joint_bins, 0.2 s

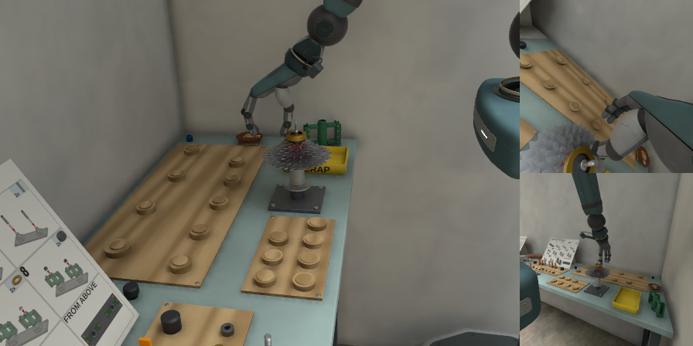R joints 3 22 128 -7 0, 545 -11 153, 1 0 -100, 100 -5 1, 47, tips 17 20 124, 24 81 126, 7 82 126. Torso joints 630. Base. Camera 329 951 533, 22 -87 -44, -97 -22 -5

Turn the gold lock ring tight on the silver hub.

132 122 139 123 127 129 124 127 128 128 128 128 128 128 128 128 128 128 128
